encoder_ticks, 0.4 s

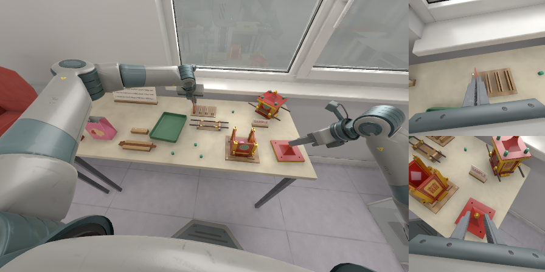R joints 28 52 -13 127 -116 98 13, 553 -334 91, 40 23 -89, 49 -87 0, 40. L joints 91 31 -101 90 -120 65 71, 796 175 78, 54 2 -84, 4 -100 0, 3. Torso joints 599. Base. Camera 131 11 570, 63 10 -77, 15 -99 0
2364,2637,1899,3495,732,3162,2198,40,3081,2405,893,3070,678,2786,2851,3,599,0,0,2048

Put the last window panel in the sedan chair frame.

2364,2637,1900,3495,732,3162,2198,40,3109,2413,908,3091,709,2801,2814,0,599,0,0,2048
